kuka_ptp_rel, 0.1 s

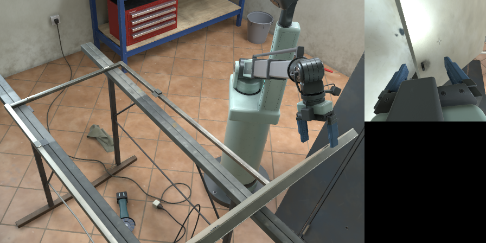R joints -92 124 323 323 16 -99 55, -53 1032 1458, -29 40 -87, 62 -62 -49, 94. Camera 320 1964 2320, 4 -74 -67, -99 -9 5

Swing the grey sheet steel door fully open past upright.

PTP_REL {A1 0.35, A2 0.90, A3 0.2, A4 0.2, A5 0.21, A6 -0.94, A7 -0.01}
